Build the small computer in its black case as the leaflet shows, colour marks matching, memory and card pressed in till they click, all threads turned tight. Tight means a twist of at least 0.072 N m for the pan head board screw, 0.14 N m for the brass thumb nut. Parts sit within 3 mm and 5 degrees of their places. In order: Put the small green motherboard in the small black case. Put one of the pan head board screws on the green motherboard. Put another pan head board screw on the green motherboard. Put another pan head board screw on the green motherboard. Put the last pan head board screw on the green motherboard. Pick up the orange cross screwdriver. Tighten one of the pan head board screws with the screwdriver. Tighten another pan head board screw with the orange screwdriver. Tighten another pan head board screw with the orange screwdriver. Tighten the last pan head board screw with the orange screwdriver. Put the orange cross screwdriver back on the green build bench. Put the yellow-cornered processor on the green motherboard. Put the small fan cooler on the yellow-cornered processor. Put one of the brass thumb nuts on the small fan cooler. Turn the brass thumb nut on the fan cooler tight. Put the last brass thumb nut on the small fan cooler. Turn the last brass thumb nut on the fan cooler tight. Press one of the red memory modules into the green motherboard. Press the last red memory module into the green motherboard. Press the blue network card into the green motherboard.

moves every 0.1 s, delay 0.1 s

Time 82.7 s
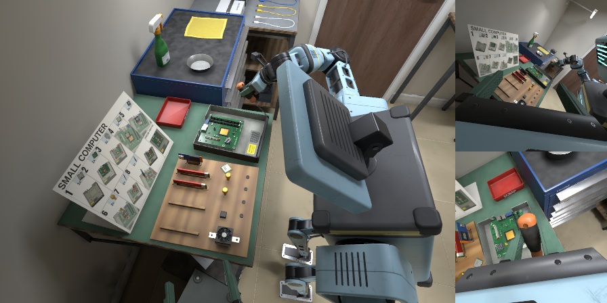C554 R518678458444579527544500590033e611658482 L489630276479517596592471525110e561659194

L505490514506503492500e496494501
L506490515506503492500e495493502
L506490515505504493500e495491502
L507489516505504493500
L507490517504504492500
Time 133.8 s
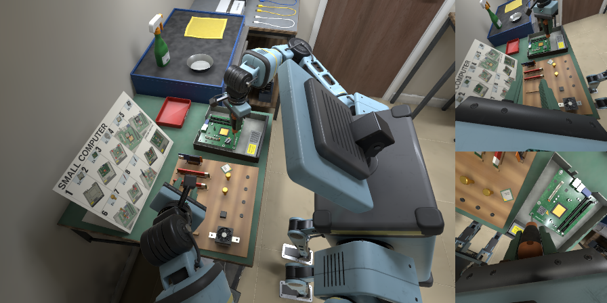C554 R509685416500600497457502590033e565642469 L477642329501558582581547466035e519638226

R500504500499533500500
R500504500500533500500
R500504500500533500500e502496500
R500504500500533500500e502496500
R500504500500533500500e502496500
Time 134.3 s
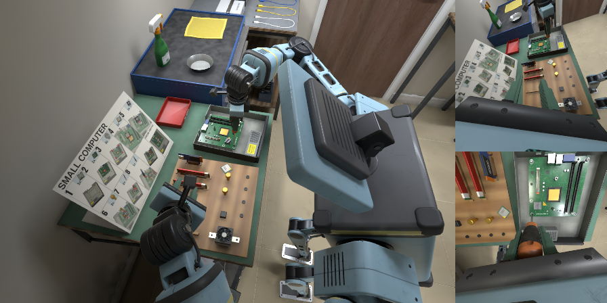C554 R509685416499600498516502599033e566640469 L477642329501558582581547466035e519638226

R499504500499533500500
R499504500499533500500
R499504500500533500500
R499504500500533500500
R499504500500533500500
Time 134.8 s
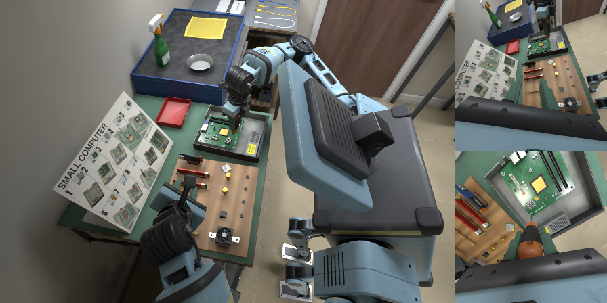C554 R509685415498600499569502572033e566639468 L477642329501558582581547466035e519638226

R499504500500533501500e501495499
R500504501500532501500e502496500
R499504501499532501500e502497500
R499503501499533500500e501496499
R499503500500533500500
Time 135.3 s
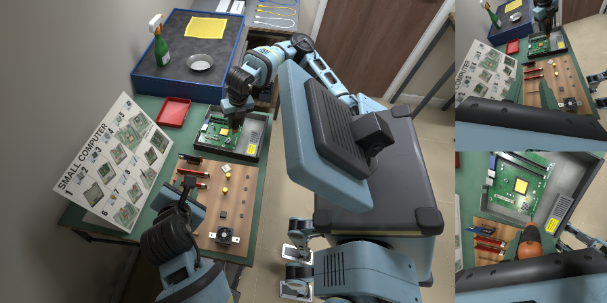C554 R509685416498600500598502521033e566636468 L477642329501558582581547466035e519638226

R499503500500531500500
R499503501500524501500
R500503501500516501500
R499503501500512501500
R499503501500512500500
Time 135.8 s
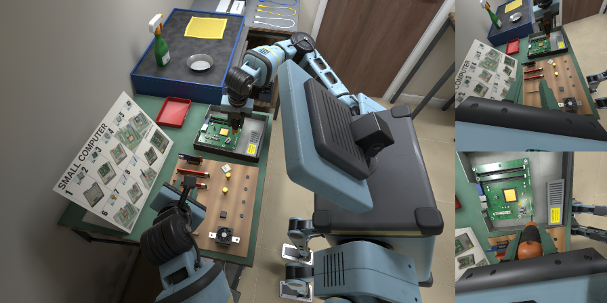C554 R509685416498600501598502482033e566635468 L477642329501558582581547466035e519638226

R499503501500512500500
R499503500500511500500
hold
R500503500501502501500
hold
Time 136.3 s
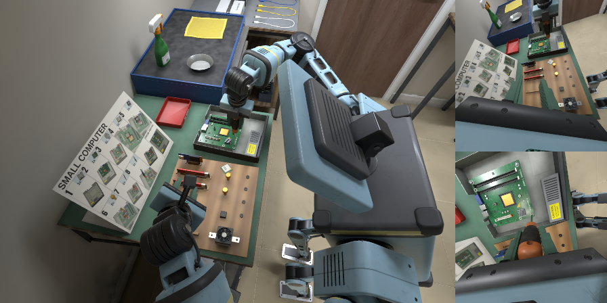C554 R509685415498600502595502468033e566635467 L477642329501558582581547466035e519638226

hold
R499499501500501500500
R499496501500497500500
R499495501500477500500e501498500
R500497500501455501500e502502502
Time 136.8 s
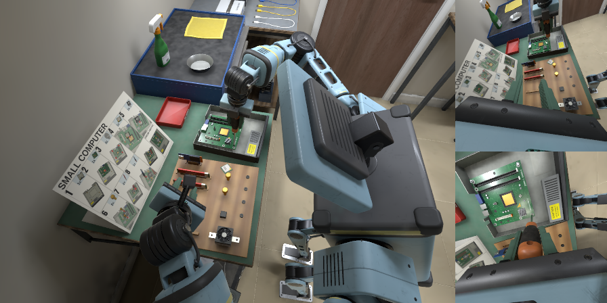C554 R508684416498600501598502482033e566635467 L476642329501558582581547466035e519638226

R501499499501445501500
R500501500501443500500
R500500500500443500500e500506502
R500500500500443500500
R500499500501444500500
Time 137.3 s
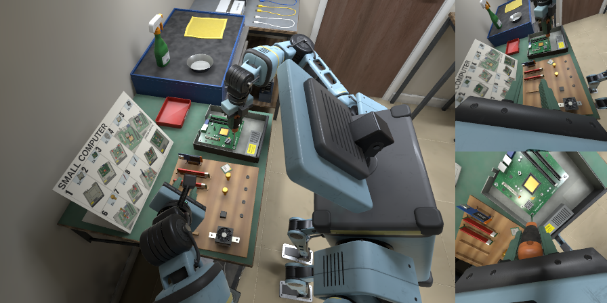C554 R509684416497600498564503577033e566638469 L476642329501558582581547466035e519638226

R501500500501444500500
R500500499501443500500e498504500
R500500500501443500500
R500500500500443500500
R501500500500443500500e498504500
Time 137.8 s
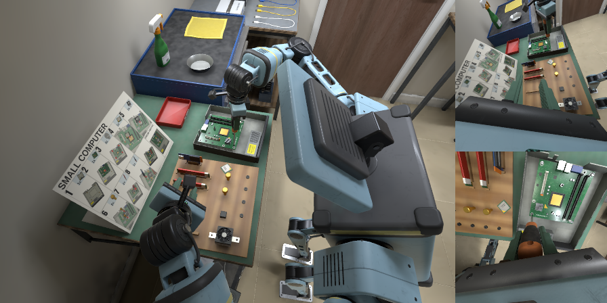C554 R509684416500600497463503593033e565642469 L476642329501558582582547466035e519638226

R501500500501443500500
R500500500501443500500
R500500500501444500500
R500500501500443500500e497501498
R500500501500443500500
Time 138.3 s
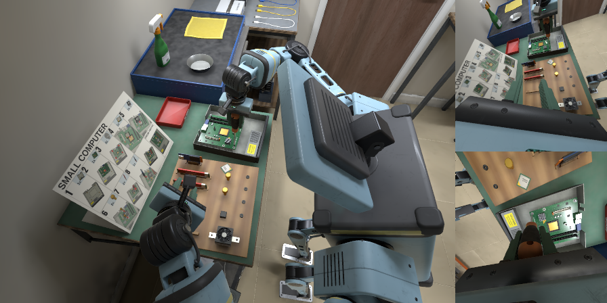C554 R509684416502600499401503512033e563644468 L476642329501558582582547466035e519638226

R500499500501443500500
R500499500501443500500
R500500500501443500500e497504499
R500500500500444500500
R499500500500447500500
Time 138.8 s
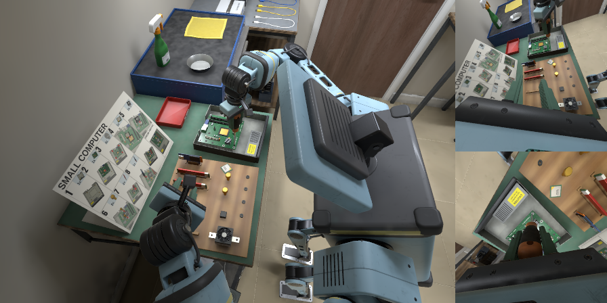C554 R509684416502600501441502419033e561647468 L476642329501558582581547466035e519638226

R500504500501466500500e499503500
R500507500e501501501
R500505500e501501501
R500503501
hold
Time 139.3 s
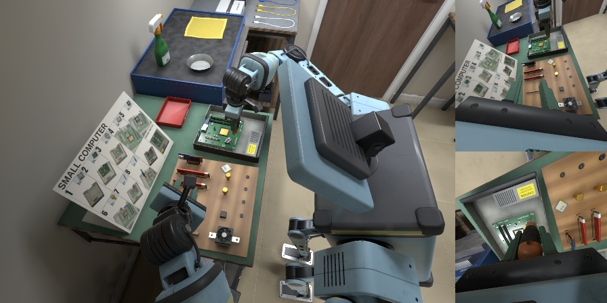C554 R509685416501600502468502405033e561648468 L476642329501558582581547466035e519638226

hold
R500503501500513499500
R500503501500526499500
R500503501500532500500
R501503500500532500500e502496500
R500503500500532500500
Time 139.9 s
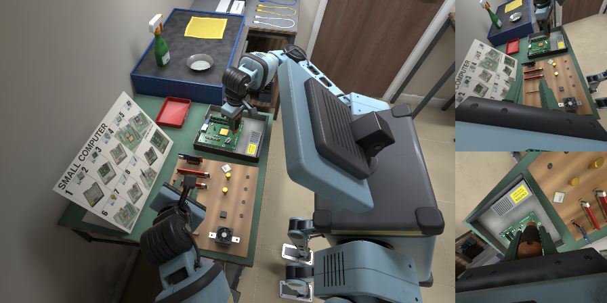C554 R509685416502600501432502426033e562647468 L476642329501558582581547466035e519638226

R500503500500532499500
R500503501500533499500
R501503500500533500500
R501503500500532500500
R500503500500532499500e502497501
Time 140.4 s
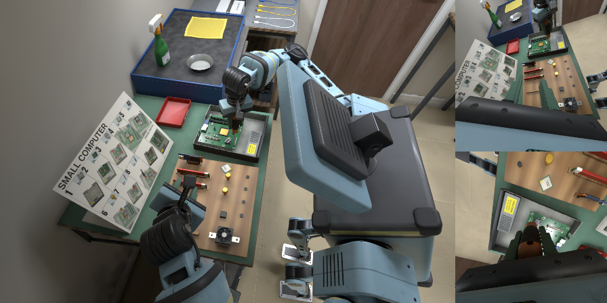C554 R509685416502600500403502477033e562646468 L477642329501558582581547466035e519638226

R500503501500532499500
R500503500500532499500
R500503500500532500500
R500503500499532500500
R500503501499533500500e503497501
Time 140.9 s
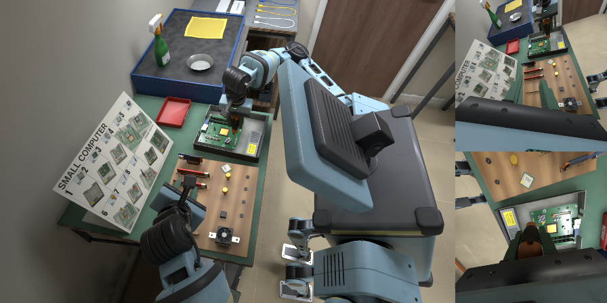C554 R509685416502600498406502534033e563645468 L477642329501558582581547466035e519638226

R500503500499532500500
R500503500500532500500
R500503500500532500500
R500503500499532500500e504495501
R500503500499532500500
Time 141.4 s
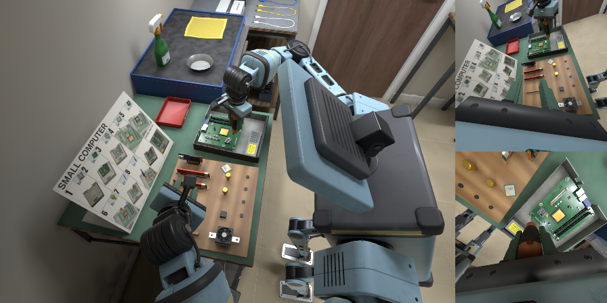C554 R509685416500600497441502581033e564643469 L476642329501558582581547466035e519638226

R500503500500532500500
R499503500500532500500
R499503500499532500500
R499503500499532500500
R500503500500532500500
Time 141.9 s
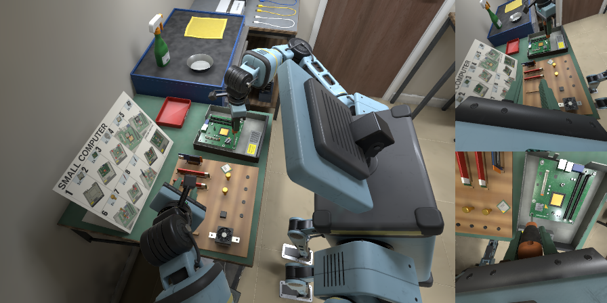C554 R509685416499600497496503600033e565642469 L477642329501558582581547466035e519638226

R499503500500532500500
R499503500499533500500e502496500
R499502500499532500500
R500502500500532500500
R499502500500532500500
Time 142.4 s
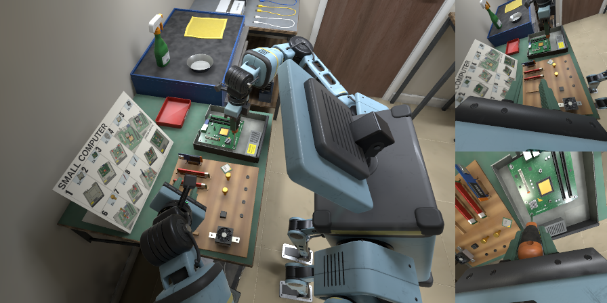C554 R509685416498600498552503585033e566640469 L477642329501558582581547466035e519638226

R499502500500532500500
R500502500500532501500e501495499
R500502500500532501500
R499502501500532500500
R499502501500532500500
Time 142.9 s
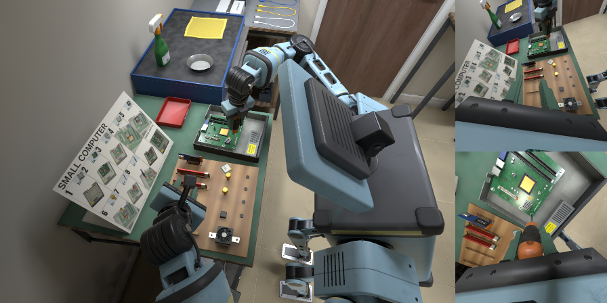C554 R509685416498600500591502542033e566638468 L477642329501558582581547466035e519638226

R499502501500532500500
R499502501500532501500e500495498
R500502501500532501500
R500502501500532501500
R499502501500530500500
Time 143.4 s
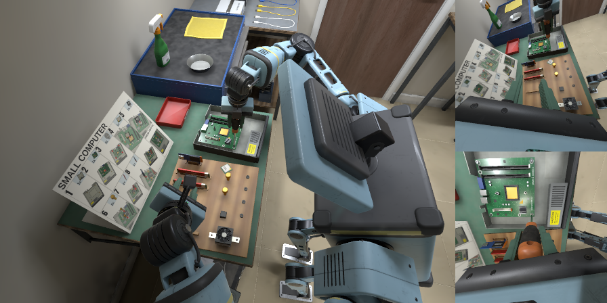C554 R509685416498600501599503484033e566637468 L477642329501558582581547466035e519638226

R499502501500519500500
hold
hold
R499502500501513500500
R499502500501524500500e500494498
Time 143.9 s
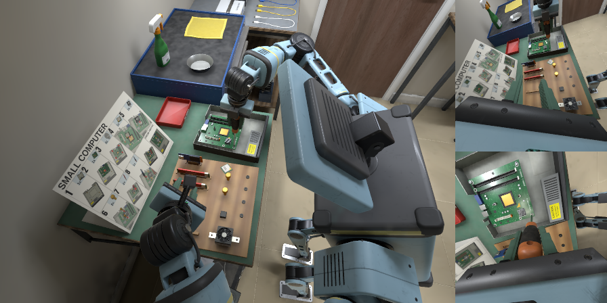C554 R509685416498600501592502462033e565636467 L477642329501558582581547466035e519638226

R500502501500518500500
R500502501500507501500
hold
hold
R499502501501499500500
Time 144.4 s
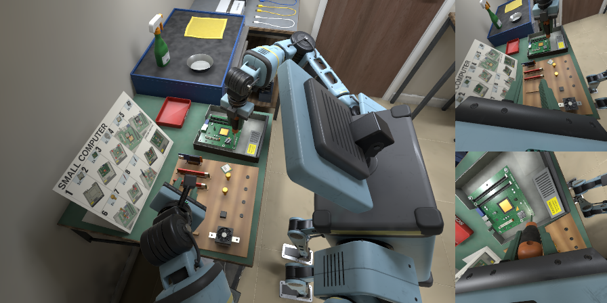C554 R509685416498600502585502448033e566635467 L477642329501558582581547466035e519638226

R499502501501498500500
R499502501501498500500
hold
hold
R500498501
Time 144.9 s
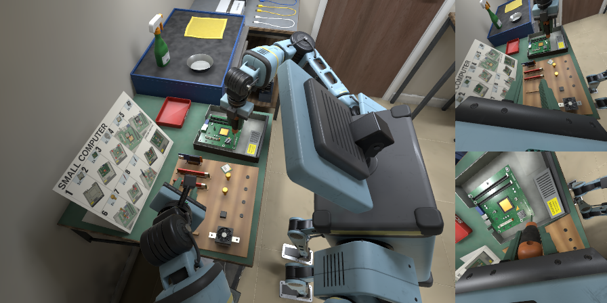C554 R509685416499600502587502450033e566635467 L477642329501558582581547466035e519638226

R500495501501496501500
R500495501501477501500
R500498500500455500500
R500500499500445499500e500505502
R500499500501443500500
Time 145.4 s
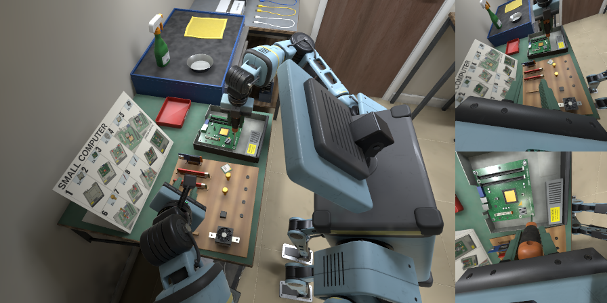C554 R509684416498600501600502504033e566636468 L476642329501558582581547466035e519638226

R500500500501444501500
R500500500500444500500
R500500499500443500500e498505500
R500500499501442500500
R501500500501442500500
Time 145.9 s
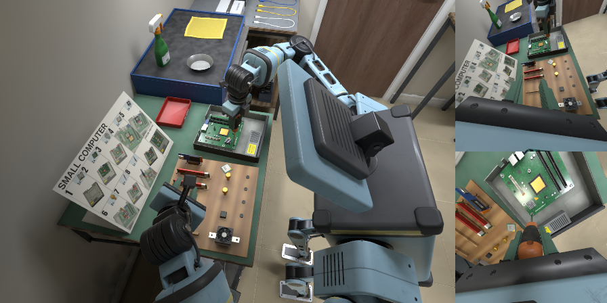C554 R509684416498600498544503590033e565640469 L476642329501558582582547466035e519638226

R501500500501444500500e499505501
R500500500500444500500
R500500500500443500500
R500500500501443500500e497503499
R500500500501443500500
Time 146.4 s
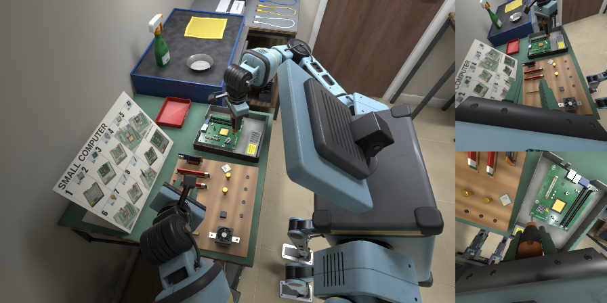C554 R509684416501600497443503582033e564643469 L476642329501558582582547466035e519638226

R500499500500443500500
R500499501500443500500
R500500501501443500500e497503499
R500500500501443500500
R500500500500443500500
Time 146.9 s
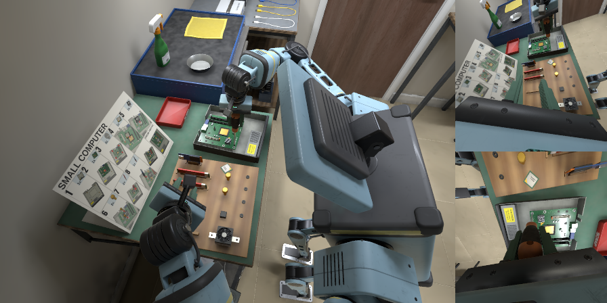C554 R509684416503600499401503490033e562645468 L476642329501558582581547466035e519638226

R500500500500443500500e498502499
R500500500501443500500
R500500500501446500500
R500503500500467500500
R500507500500489500500
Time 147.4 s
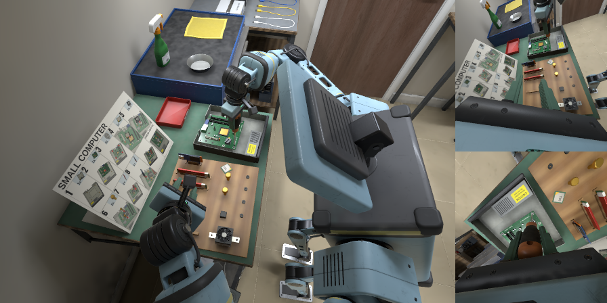C554 R509684416502600502449503414033e561648468 L476642329501558582581547466035e519638226

R500505500
hold
hold
R500502501500513499500
R500502501500526499500
R501502500500531500500e501497500
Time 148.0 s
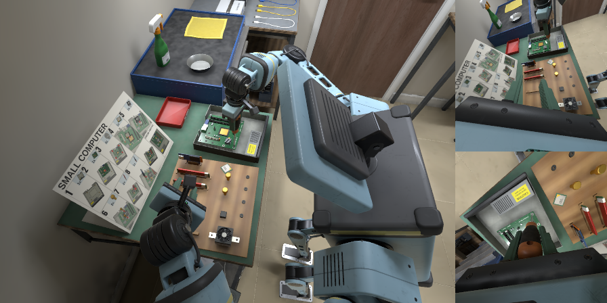C554 R509685416502600501439502421033e561648468 L476642329501558582581547466035e519638226

R501502500501532500500
R500502500500532499500
R500502501500532499500
R500502501500532499500e502495500
R501502501500532500500
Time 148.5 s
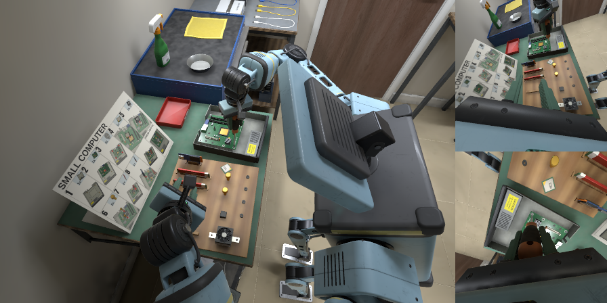C554 R509685416503600500405502468033e562646468 L476642329501558582581547466035e519638226

R501502500500531500500
R500502500500531499500
R500502500500532499500
R500502500500532500500
R501502500500532500500
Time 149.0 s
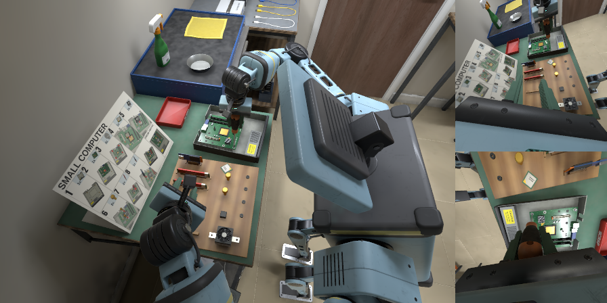C554 R509685416502600498403502526033e563646468 L476642329501558582581547466035e519638226

R500502500499532500500e503496501
R500502500499531500500
R500502500499531500500
R500502500500532500500
R500502500500531499500
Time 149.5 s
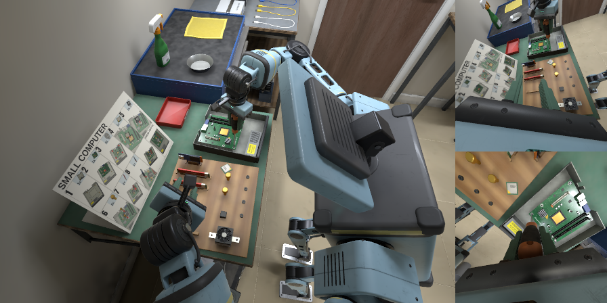C554 R509685416500600497434502575033e564644469 L477642329501558582581547466035e519638226

R500502500499531500500e501496499
R500502500499532500500
R500502500499532500500
R499502500500531500500
R499502500500531500500
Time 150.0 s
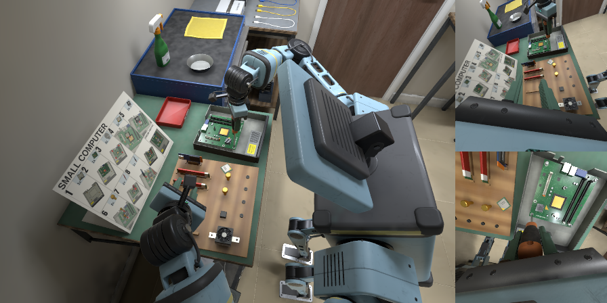C554 R509685416499600497487503599033e565643469 L477642329501558582581547466035e519638226

R499502500500532500500e502495500
R500502500499532500500
R500502500499532500500
R499502500499532500500
R499502500500531500500
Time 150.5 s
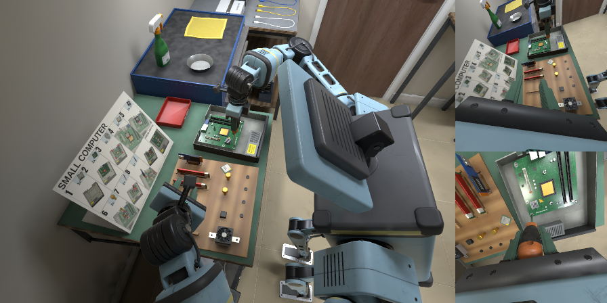C554 R509685416498600498544503590033e565641469 L476642329501558582581547466035e519638226

R499502500500524500500
R499502500500516500500
R500500500500499500500
hold
hold
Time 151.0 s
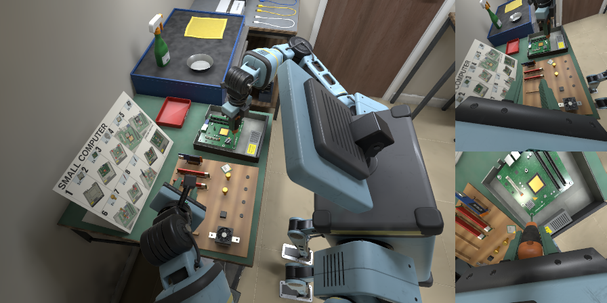C554 R509685416498600499563502577033e565641469 L476642329501558582582547466035e519638226

hold
hold
R500493500
R500486501500498500500
R501478503500490500500
R502475507501480500500
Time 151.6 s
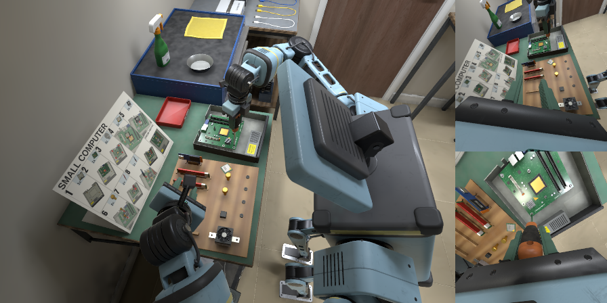C554 R509681416498600499561502579033e565639468 L476642329501558582581547466035e519638226

R503483511502468500500
R503494515502459500500e508502505
R504500516501454500500e509505506
R504500516501454500500e508507506
R504500516502453500500e508507506
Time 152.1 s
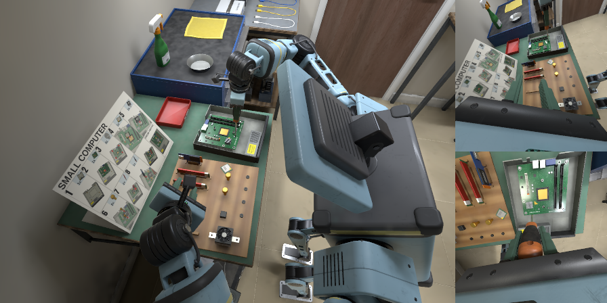C554 R511675423498600499495501600033e569641471 L476642329501558582582547466035e519638226

R504500516502453499500e507506505
R504500516501453499500e508505505
R504500516501454499500
R504499516501454500500
R504499516501453500500
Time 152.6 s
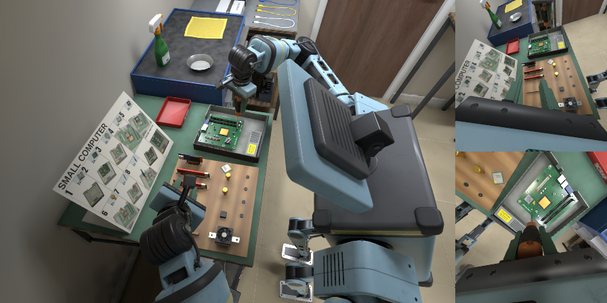C554 R513675432500600500420500561033e574644474 L476642329501558582581547466035e519638226

R504500516501453499500
R504500516501453499500
R504500516501454499500e509503504
R504499516501454499500e508501503
R504499516501453499500e508501503
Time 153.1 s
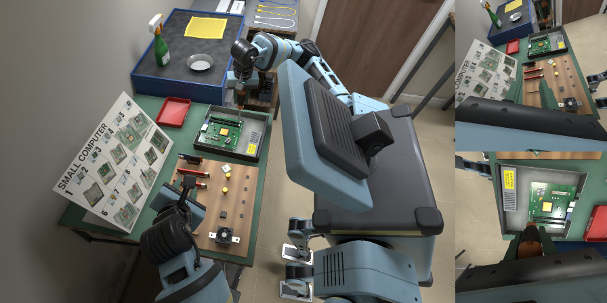C554 R515675440500600501403501478033e578647476 L476642329501558582582547466035e519638226

R504500516500453499500
R504500516500453499500
R505500516501454499500
R504501515501454499500
R504504514500457498500
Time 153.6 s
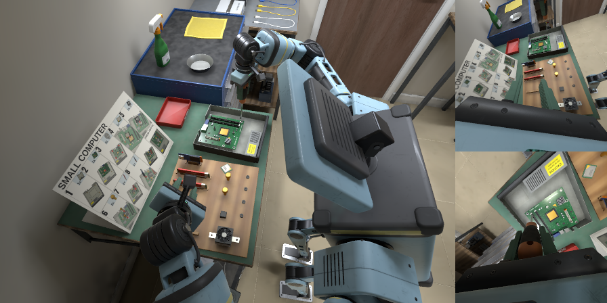C554 R517675449501600501455502411033e582649478 L476642329501558582581547466035e519638226

R502512510500471499500
R501519505500485500500
R500514502500494500500
hold
hold
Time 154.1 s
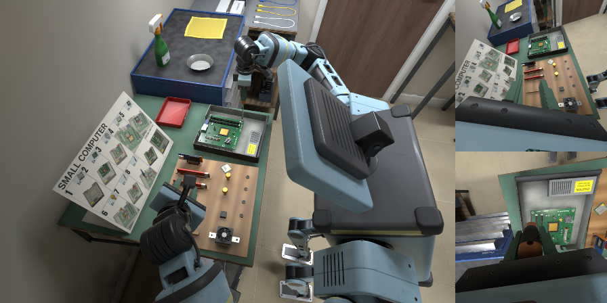C554 R518681453502600501491502400033e584652479 L476642329501558582582547466035e519638226

hold
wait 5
R501502499
R502504499
R502505500
R501504500
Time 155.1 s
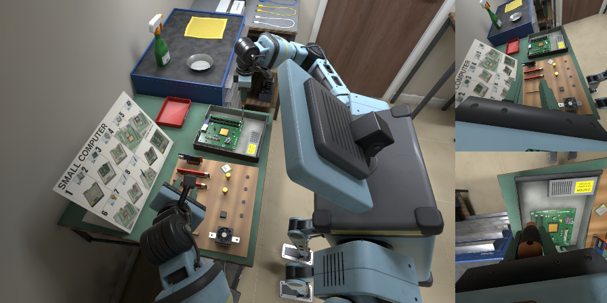C554 R518683453502600501491502400033e585653479 L476642329501558582581547466035e519638226

R500504500
R500505500
R500505500
R500504501
R500504501
